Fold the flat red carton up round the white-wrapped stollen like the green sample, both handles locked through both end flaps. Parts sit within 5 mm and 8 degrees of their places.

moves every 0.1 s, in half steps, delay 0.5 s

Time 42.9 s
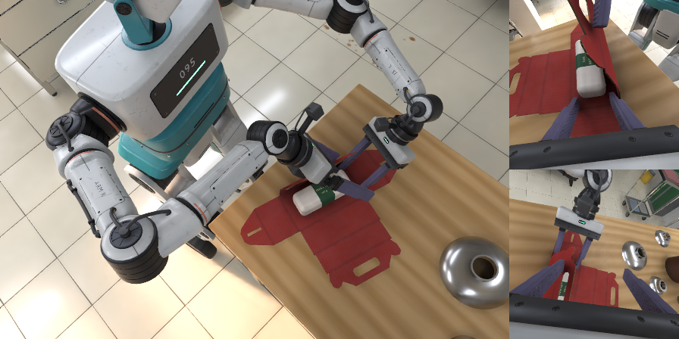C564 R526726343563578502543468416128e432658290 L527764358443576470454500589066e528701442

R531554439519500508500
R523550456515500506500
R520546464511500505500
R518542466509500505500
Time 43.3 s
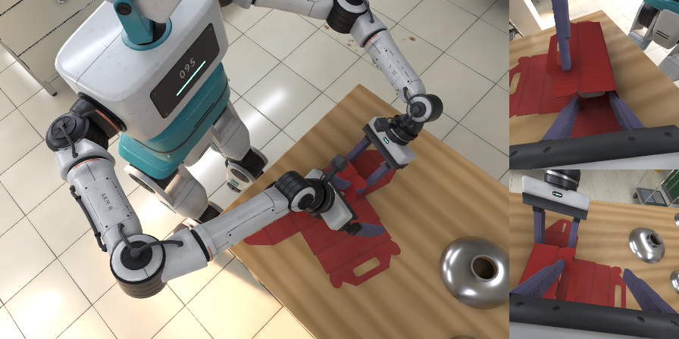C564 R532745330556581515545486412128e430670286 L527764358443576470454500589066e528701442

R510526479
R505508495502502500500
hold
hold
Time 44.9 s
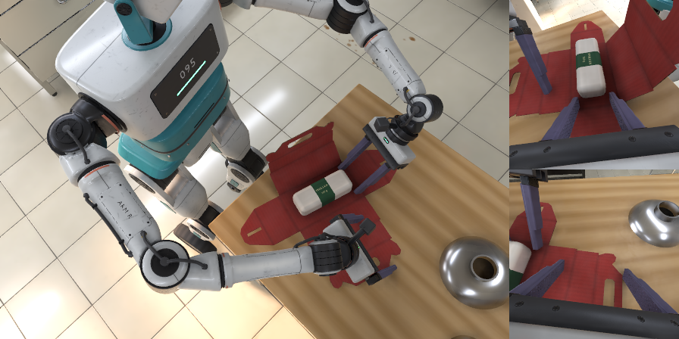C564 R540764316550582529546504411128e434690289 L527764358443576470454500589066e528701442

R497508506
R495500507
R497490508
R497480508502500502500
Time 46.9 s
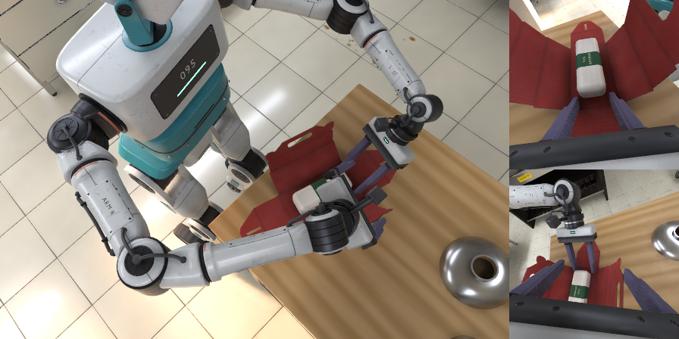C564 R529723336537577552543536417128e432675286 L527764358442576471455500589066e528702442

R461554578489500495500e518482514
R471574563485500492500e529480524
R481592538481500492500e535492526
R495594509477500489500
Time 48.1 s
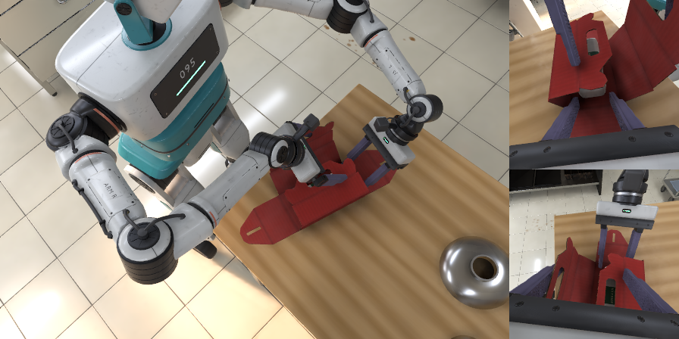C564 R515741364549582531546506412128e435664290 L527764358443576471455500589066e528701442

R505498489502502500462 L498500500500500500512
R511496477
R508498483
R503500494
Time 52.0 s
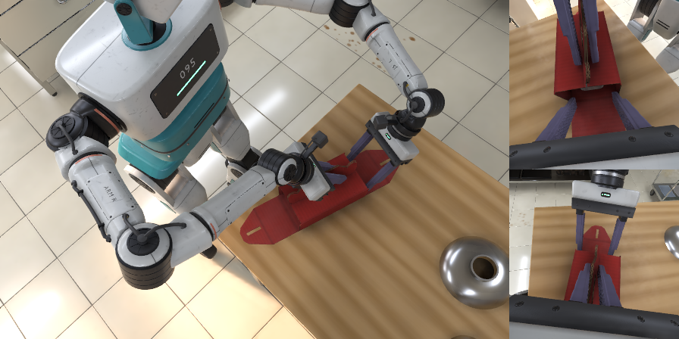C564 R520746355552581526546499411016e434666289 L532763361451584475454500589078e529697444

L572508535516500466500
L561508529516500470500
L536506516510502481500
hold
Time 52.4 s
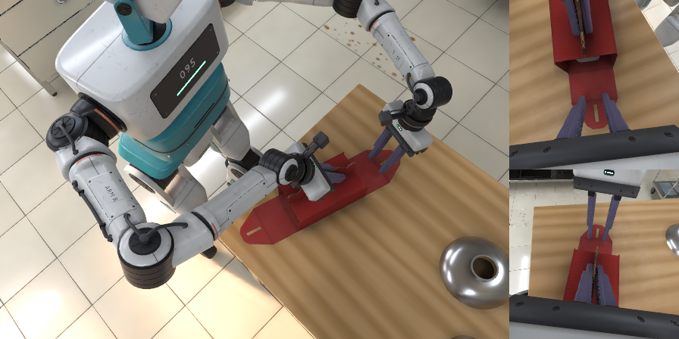C564 R520747355551582526545500411008e434666289 L548762369473595486454500589026e531690444

hold
hold
hold
hold
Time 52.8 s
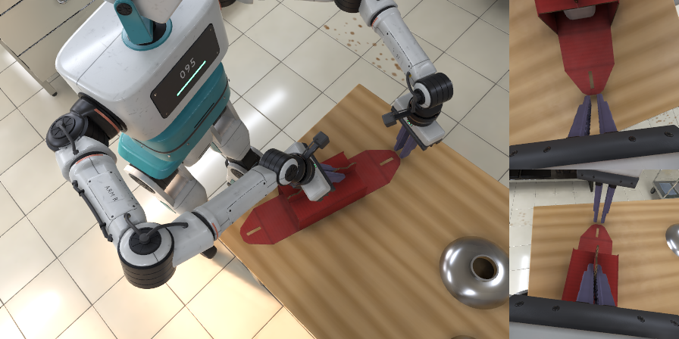C564 R520747355551582526545500411004e434666289 L564763377497600499454500589014e531686444

hold
L498516498
L494528497
L489520495
L485504490
L487494492
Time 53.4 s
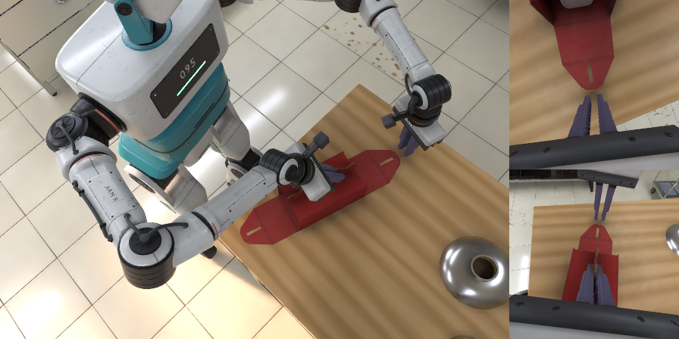C564 R520747355551582526545500411004e434666289 L565764378500600500455500589014e531686444

L494486497
L500494498
L504508500
L500512498
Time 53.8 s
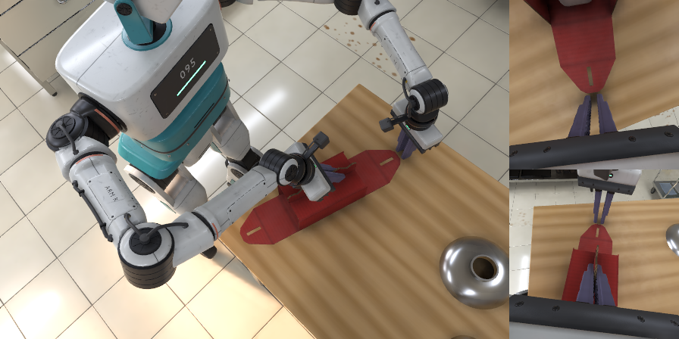C564 R520747355551582526545500411004e434666289 L564767377500600500455500589014e531687444

L493504495
L491492495
L491482495
L489472495
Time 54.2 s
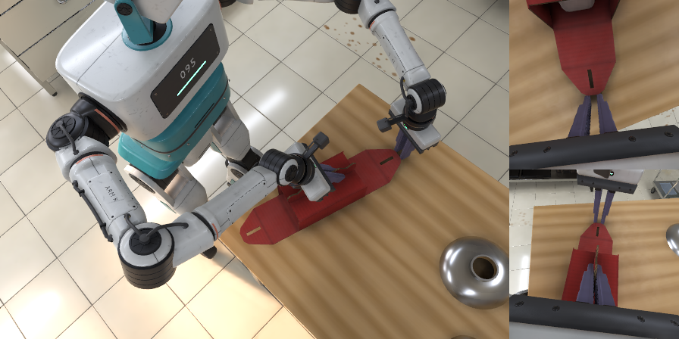C564 R520747355551582526545500411004e434666289 L563765377500600501455500589014e531687444

L487466492
L483462492
L483456490498500504500
L479452490492500515500
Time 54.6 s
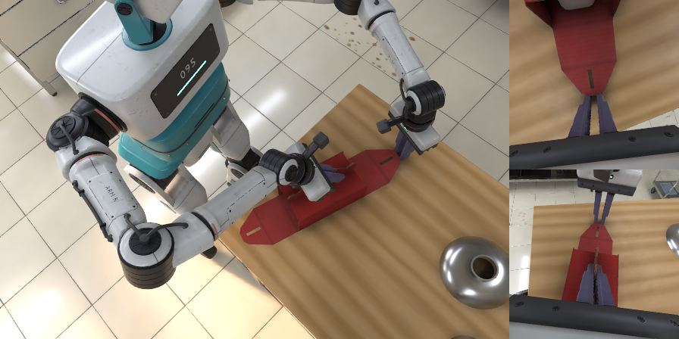C564 R520747355551582526546500411004e434666289 L563766377501600501455500589014e531687444

L475452487487500529500
L468450484484500534500
L456448479484500534500
L443452471484500532500
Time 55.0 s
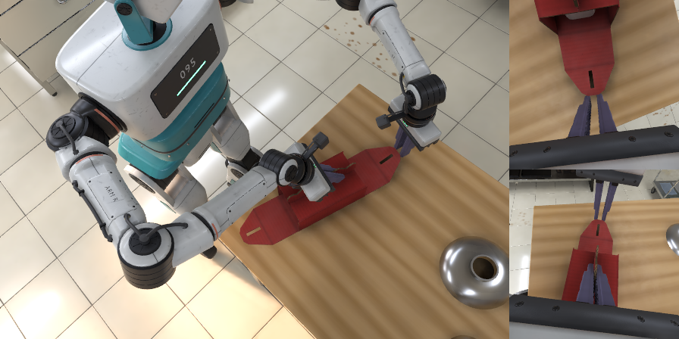C564 R520748355551582526546500411004e434666289 L561759376501600501455500589014e532684444

L431460466484500532500
L426474463484500534500
L426486463484500532500
L431496468487500525500
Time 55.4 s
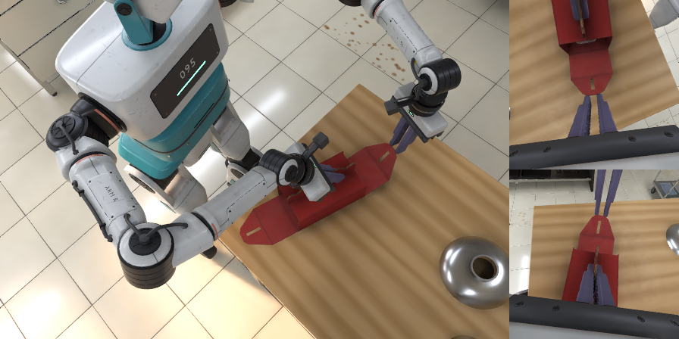C564 R520748355551582526546500411004e434666289 L556748373484598492455500589014e532682445

L443504473492500517500e498516504
L462508481e500504498
L475510487e498508498
L483510492e498510502
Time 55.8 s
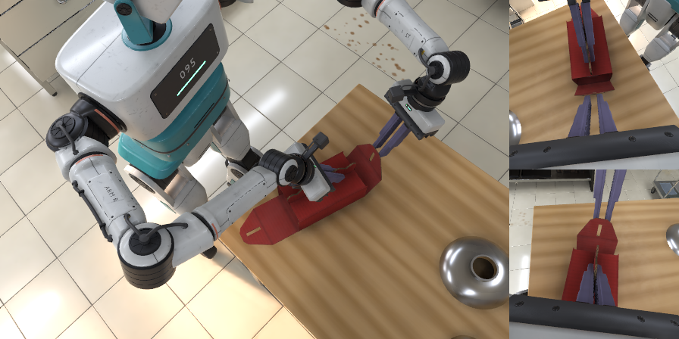C564 R520747355551582526546500411004e434666289 L542739366461590480455500589014e532684444

L487510492e498506500
L491510495e500500500
L494508497e500502500
hold
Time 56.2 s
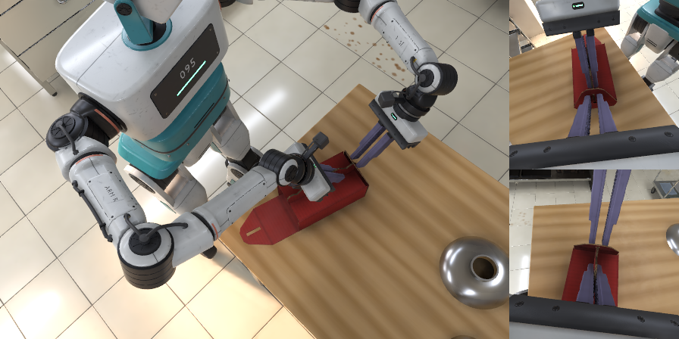C564 R520748355551582526546500411004e434666289 L529740360449582474455500589014e531687445

hold
R500500500500500500500
hold
hold
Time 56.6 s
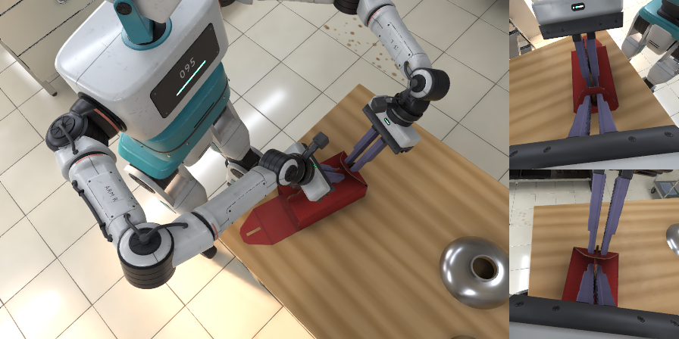C564 R520747355551582526546500411004e434666289 L526741358449582474455500589014e531688444

L498504500500500500500
R500500500500500500522
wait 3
R500502500
hold
hold
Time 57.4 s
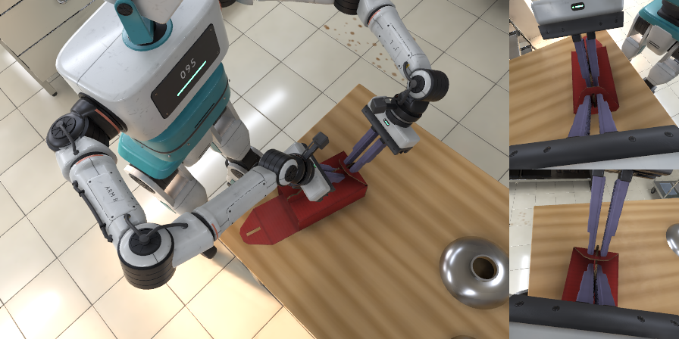C564 R520747355551582526546500411004e434666289 L526742358449582474455500589014e531689445

R479496490
R450488476
R426484461
R409488455e410486457
R401496452497500508500e411482466
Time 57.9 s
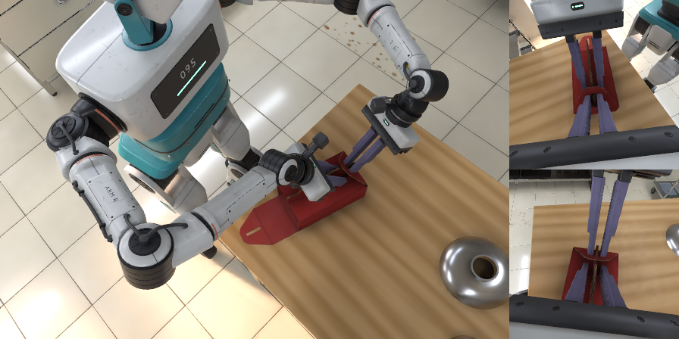C564 R520747355551582526546500411026e434666289 L526742358449582474455500589014e531689445

R399502452494500517500e422478477
R397516450489500525500e439480487
R397526450486500531488e455486493
R399536452484500532500e468490496
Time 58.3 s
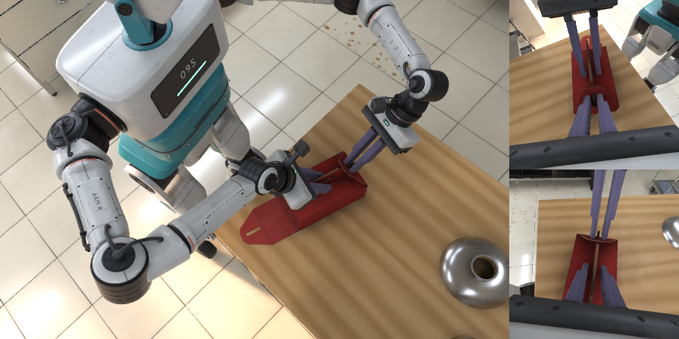C564 R507745348551582526545500411026e424665283 L526742358449582474455500589014e531689445

R403546452484500532500e478494497
R407552453484500534500e492500499
R412554458484500534500e498510496
R418550460484500532500e504524496
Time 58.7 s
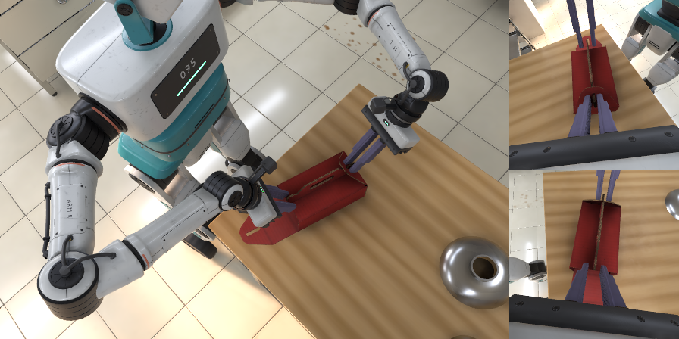C564 R485747337540589520545500411026e407661277 L526742358449582474455500589014e531689445

R428542463484500530500e508520497
R454526477490500521500
R483508492
hold
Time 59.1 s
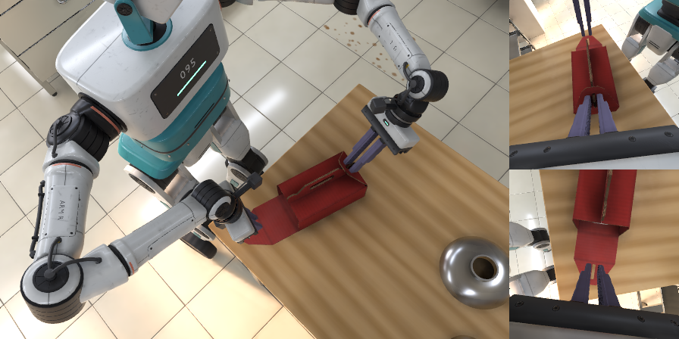C564 R465757327518598509545500411014e401660276 L526742358449582474455500589014e531689445

R500500500500500502500
hold
hold
R504512500500500498500e502518498
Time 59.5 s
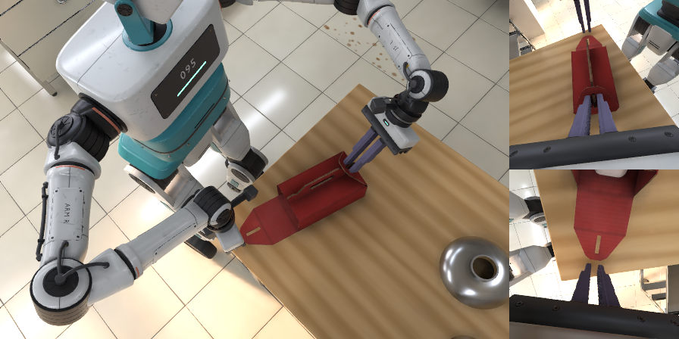C564 R452764320500600500545500411014e402664275 L526742358449582474455500589014e531689445

R506524501e504532496
R511518505e508524497
R519502508
R519494508
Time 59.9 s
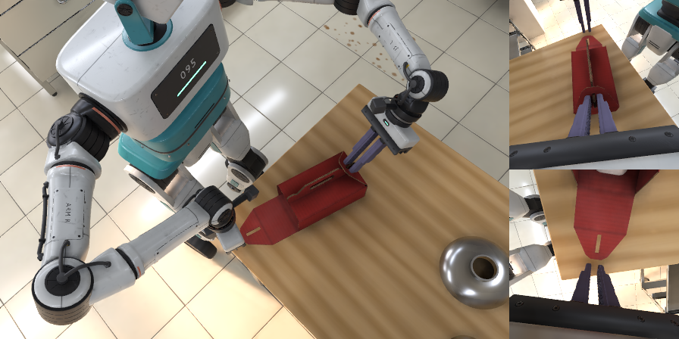C564 R452764320499600500545500411014e402664275 L526742358449582474455500589014e531689445

R510488503
R500494498 L498500498
R494506497
R500510500
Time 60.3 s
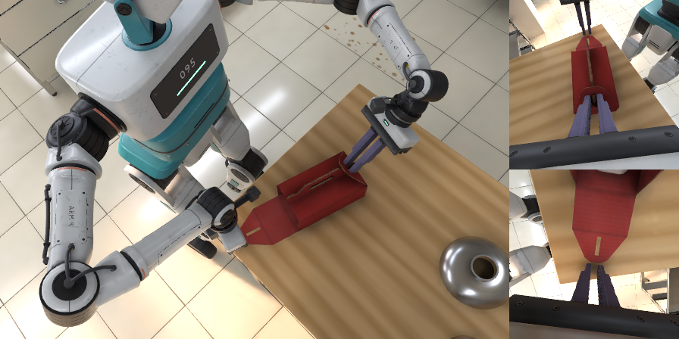C564 R453767321500600500545500411014e403668275 L526742358449582474455500589014e531689445

R509504505
R513492506
R511482505
R512470503
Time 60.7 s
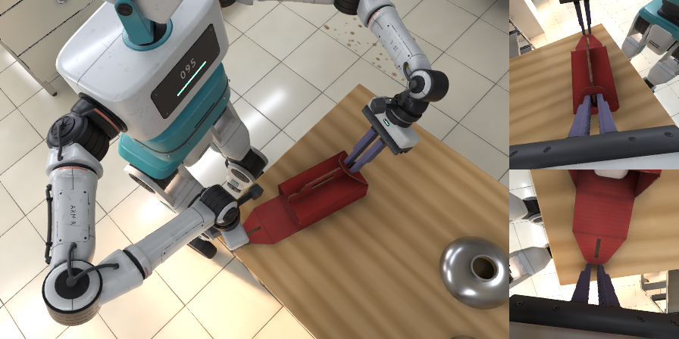C564 R454766321500600500545500411014e404667275 L526742358449582474455500589014e531689445

R513464506
R515458506
R517456508503498494500
R521452509508498483500
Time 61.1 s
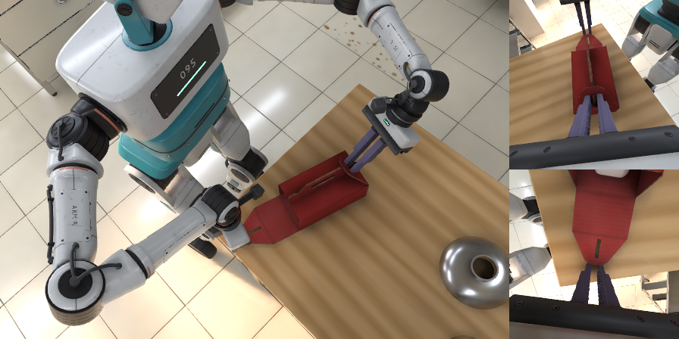C564 R455766322499600500545500411014e405668275 L526742358449582474455500589014e531689445

R521450509513500471500e432488494
R533448514516502468500e430498492
R546448521516500468500e446506494
R559452529516500466500e468506498
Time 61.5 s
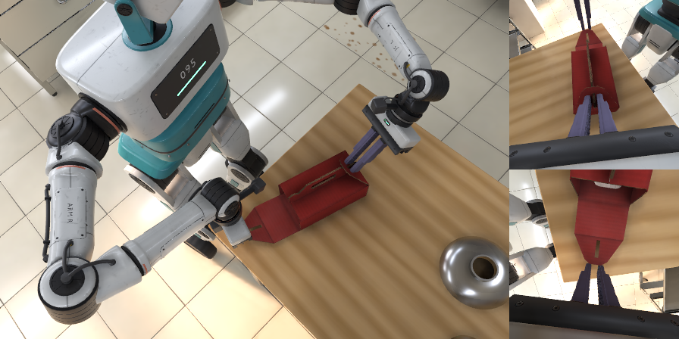C564 R457758323500600500545500411014e405665275 L526742358449582474455500589014e531689445

R567458534516500466500
R574472537516500468500
R576484537516500470500
R569496532513500475500
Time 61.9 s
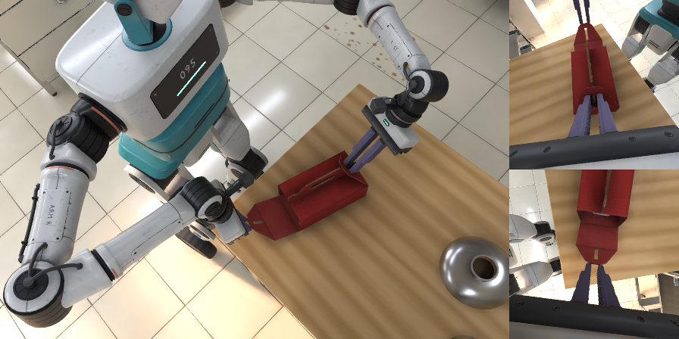C564 R463747326519598510545500411014e393663274 L526742358449582474455500589014e531689444

R557502527508500483500
R542506519505500491500e532502502
R527508513
R517510508
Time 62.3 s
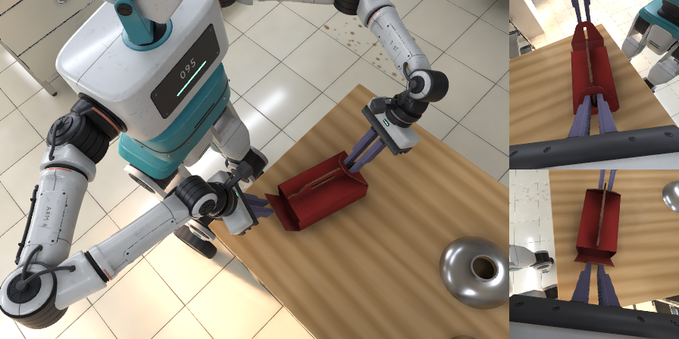C564 R478739333542588521545500411014e390664274 L526742358449582474455500589014e531689444

R511510507
R507508505
R506506503
hold
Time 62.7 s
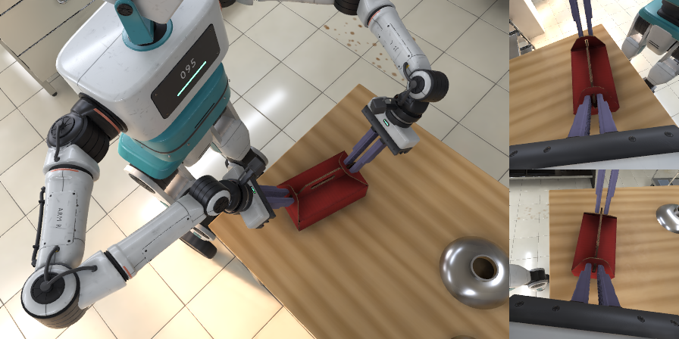C564 R489740339551582527546500411014e398667274 L526742358449582474455500589014e531689444

hold
hold
R494494497 L506494503
R485484492500500500540 L515484508500500500540
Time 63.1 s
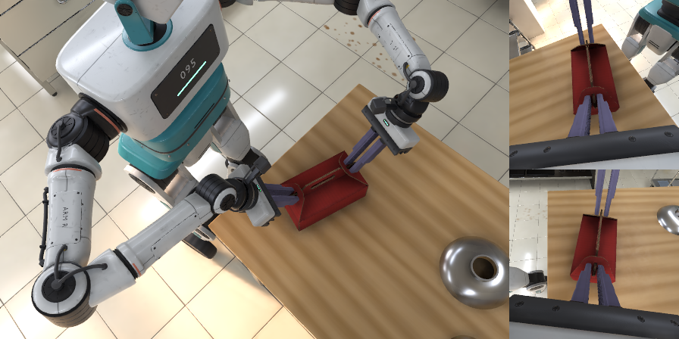C564 R491741340551582526546500411014e401667274 L526742358449582474455500589014e531689444

R472470485498500500540 L531468514500500500540
R458460479498500500540 L542458519500500500540
R449452474500500500540 L551452526500500500540
R443452473502500500530 L555450529500500500540
R452460478 L548460524500500500525
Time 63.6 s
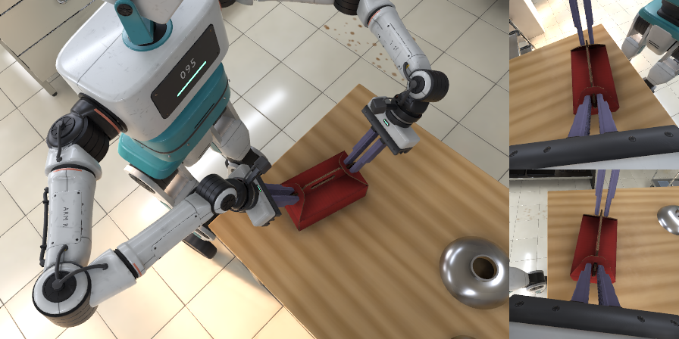C564 R491741340551582527546500411014e401668274 L526741358449582474455500589014e531689444

R466472484 L532472516
R483488492 L517486508
hold
R500500500
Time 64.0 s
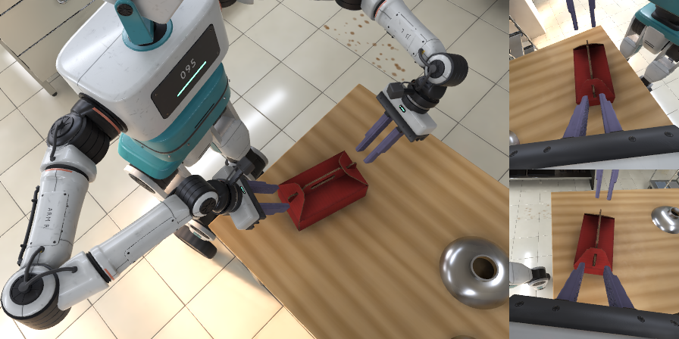C564 R482733335552582526545500411052e388666273 L535733362449582474455500589034e532684445

hold
hold
hold
hold
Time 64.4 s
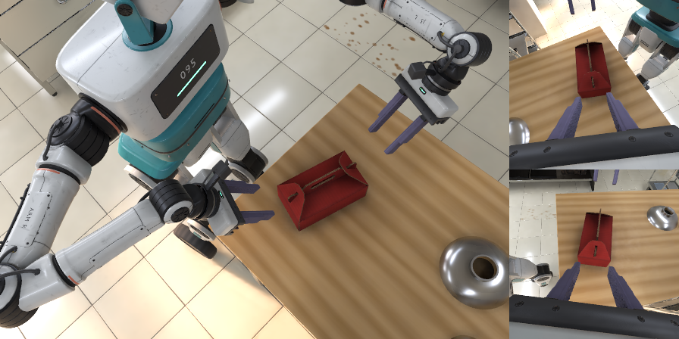C564 R474726332552581527545500411060e376666274 L542726366449582474455500589060e532681443

hold
hold
hold
hold
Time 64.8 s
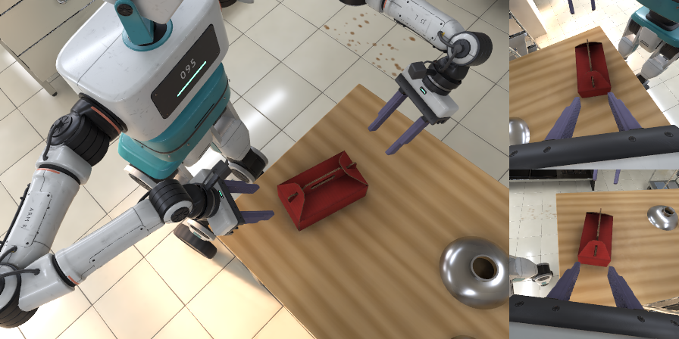C564 R474726332552581527546500411060e376666274 L542726366449582474455500589059e532681443

hold
hold
hold
hold
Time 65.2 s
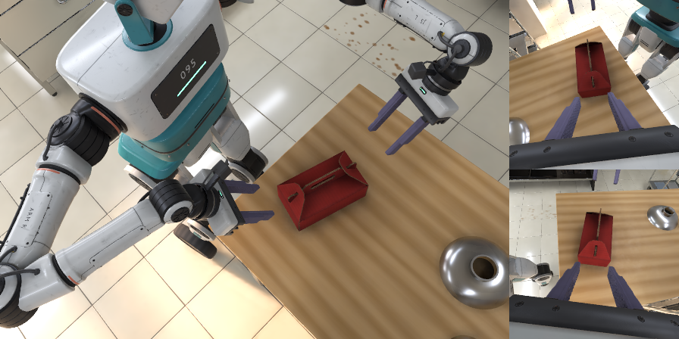C564 R474726332552581526546500411060e376666274 L542726366449582474455500589059e532681443

done
